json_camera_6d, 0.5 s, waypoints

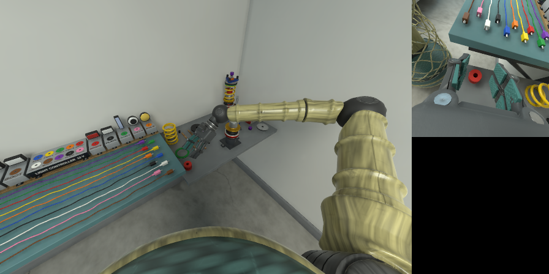R -75 67 674, -64 76 13, -55 -56 62, 54. Base. Camera 1342, 0 -74 -67
{"arm": {"position": [-0.075, 0.067, 0.674], "rotation": [-0.544, -0.325, -0.774, -0.545, -0.564, 0.620], "gripper": 0.054}, "base": [0.000, 0.000, 0.000]}

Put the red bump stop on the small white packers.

{"arm": {"position": [-0.079, 0.093, 0.693], "rotation": [-0.523, -0.312, -0.793, -0.580, -0.552, 0.599], "gripper": 0.054}, "base": [0.000, 0.000, 0.000]}
